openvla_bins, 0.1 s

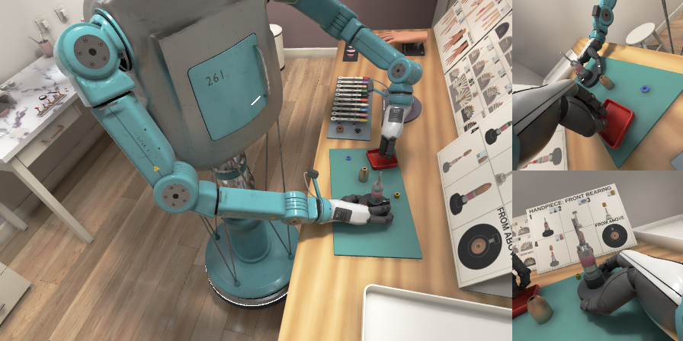R 301 88 836, 68 -14 72, 71 34 -61, 67, tips 17 14 125, 22 91 128, 5 101 126. L 378 -57 922, 14 69 71, 32 -71 62, 6, tips 15 -35 124, 23 -54 125, 6 -58 125. Base. Camera 719, -14 -69 -71

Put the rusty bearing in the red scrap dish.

128 128 128 128 128 128 139 128 128 128 128 128 128 128 128 128 128 129 130 128 128 128 0 128 128 128 128 128 128 128 128 128 128 128 128
